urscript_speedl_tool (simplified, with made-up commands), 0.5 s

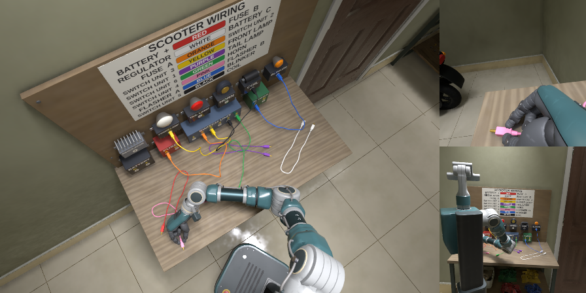R -158 1110 4, 14 71 -69, -98 -2 -22, 0, tips 14 36 124, 18 56 125, 6 44 72, -10 40 63, -21 39 57. Base. Camera 1127, 0 94 34, 100 0 0

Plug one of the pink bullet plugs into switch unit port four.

speedl(in_tool([0.032, -0.001, -0.034, 0.00, 0.00, 0.00]), a=5)
rq_move(255)
set_thumb([-0.002, -0.020, 0.012])
set_index([-0.005, 0.020, 0.013])
set_middle([0.000, 0.001, -0.010])
set_ring([-0.001, 0.002, -0.009])
set_little([-0.001, -0.001, -0.007])
set_base([0.000, 0.000, 0.000])
